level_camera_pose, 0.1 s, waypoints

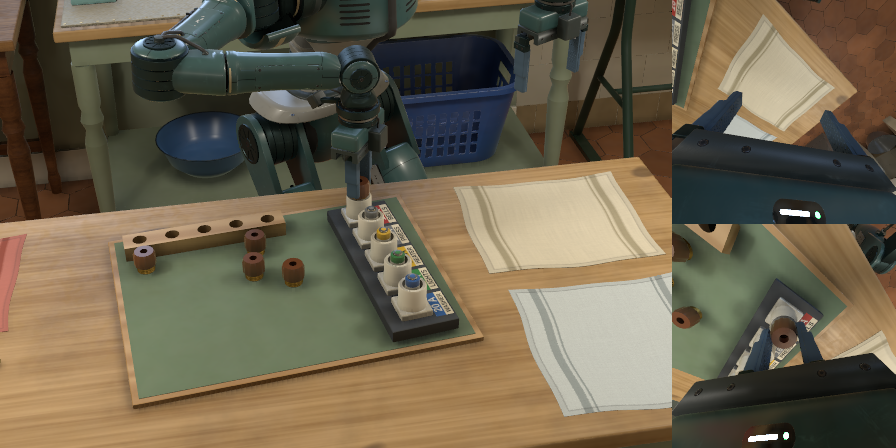R 19 925 1470, 0 100 0, 42 0 91, 34. L 333 777 1565, 0 100 0, 81 0 59, 110. Base. Camera 1849, -1 56 83, 100 2 0
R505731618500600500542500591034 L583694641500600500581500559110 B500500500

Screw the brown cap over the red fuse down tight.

R505731618500600500580500560000 B501500500
